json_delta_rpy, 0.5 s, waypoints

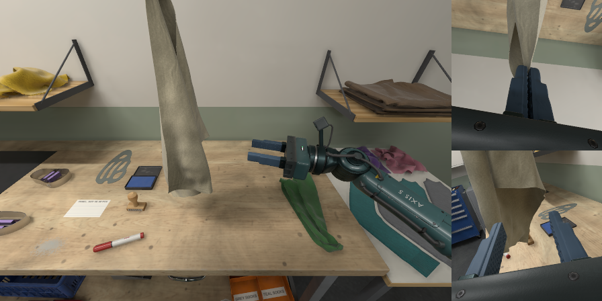R 494 -72 949, 28 96 0, 96 -28 0, 50. L 477 110 1267, 52 2 -86, 7 99 7, 2. Base. Head 0 34. Camera 118 0 1204, 83 0 -56, 0 -100 0

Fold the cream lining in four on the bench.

{"right": {"position": {"x": -17.9, "y": 1.8, "z": -14.4}, "rotation": {"roll": 0.0, "pitch": 0.0, "yaw": -4.0}}, "left": {"position": {"x": 6.4, "y": 0.2, "z": 0.0}, "rotation": {"roll": -7.5, "pitch": 0.9, "yaw": 12.1}, "grip": 0.00}, "base": {"forward": -0.2, "left": 0.0, "turn_left": 0.0}}
